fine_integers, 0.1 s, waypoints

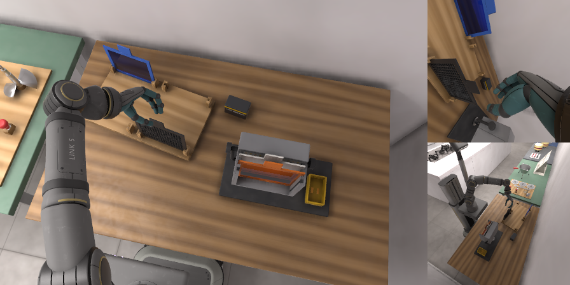R 504 45 224, -17 -56 -81, 98 -19 -6, 24, tips 13 21 104, 18 57 106, 3 58 105. Base. Camera 208 -163 923, 35 7 -94, 20 -98 0
50355,4480,22427,20699,17352,-7293,2362,1293,2134,10442,1781,5744,10565,313,5767,10525,0,0,0

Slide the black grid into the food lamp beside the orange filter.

52707,6995,20658,19647,15738,-6911,2351,1312,2120,10440,1776,5672,10562,318,5750,10519,50,17,0
